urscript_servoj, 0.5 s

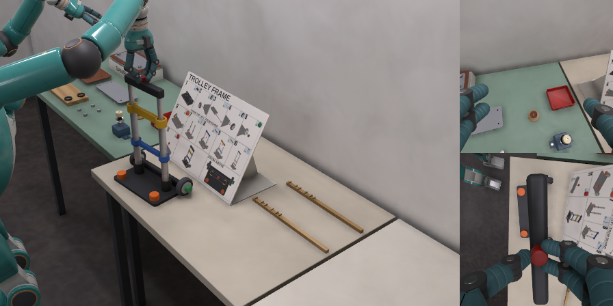R joints 107 55 -73 79 105 -102 31, 510 -175 1136, 0 -1 -100, 95 31 0, 8, tips 0 -13 145, 12 13 145, -12 12 146. L joints 48 55 -1 120 50 -96 122, 539 299 1142, 77 -9 -63, -11 -99 0, 105, tips 0 62 146, 12 -60 146, -12 -60 146. Torso joints 485. Base. Camera 16 -1684 1823, 39 76 -52, 89 -46 -1
servoj([1.8640, 0.9548, -1.2680, 1.3827, 1.8378, -1.7758, 0.5488]) # right
rq_move(239) # right
set_thumb([0.000, -0.013, 0.145]) # right
set_index([0.012, 0.013, 0.145]) # right
set_middle([-0.012, 0.012, 0.146]) # right
servoj([0.8462, 0.9555, -0.0177, 2.0882, 0.8768, -1.6828, 2.1270]) # left
rq_move(43) # left
set_thumb([0.000, 0.062, 0.146]) # left
set_index([0.012, -0.060, 0.146]) # left
set_middle([-0.012, -0.060, 0.146]) # left
set_torso([0.485])
set_base([0.000, 0.000, 0.0000])

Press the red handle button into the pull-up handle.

servoj([1.8628, 0.9556, -1.2691, 1.3860, 1.8378, -1.7751, 0.5509]) # right
rq_move(217) # right
set_thumb([0.000, -0.017, 0.145]) # right
set_index([0.012, 0.019, 0.146]) # right
set_middle([-0.012, 0.018, 0.146]) # right
servoj([0.8487, 0.9561, -0.0169, 2.0888, 0.8772, -1.6840, 2.1274]) # left
set_thumb([0.000, 0.062, 0.145]) # left
set_index([0.012, -0.060, 0.147]) # left
set_middle([-0.012, -0.060, 0.147]) # left
